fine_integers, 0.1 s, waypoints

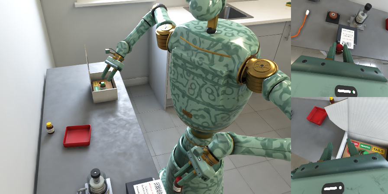R 236 -556 924, 73 4 -68, 5 -100 0, 45. L 442 219 938, 66 -34 -67, -46 -89 -1, 22. Base. Camera 908 563 1705, -54 -61 -58, -75 66 0
23594,-55601,92421,-28572,-752,-12434,4524,44165,21905,93795,26358,-6424,11724,2187,0,0,0

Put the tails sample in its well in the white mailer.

25799,-51114,93180,-28684,-416,-12588,4524,44182,21935,93833,26285,-6461,11625,6,10,-17,0
